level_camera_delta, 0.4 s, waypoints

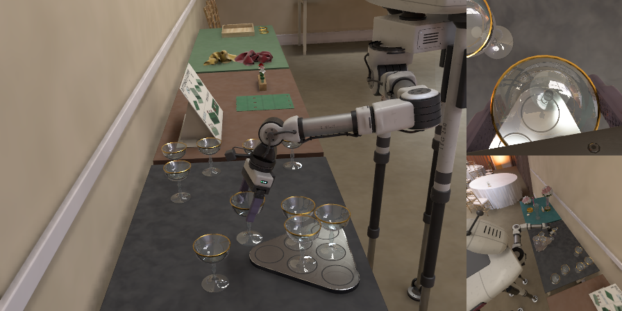R -4 670 1087, -35 93 -9, -23 1 97, 93. Base. Camera 826, -2 43 90, 100 6 0

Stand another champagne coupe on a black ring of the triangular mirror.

R522500480500501500492 B500500500
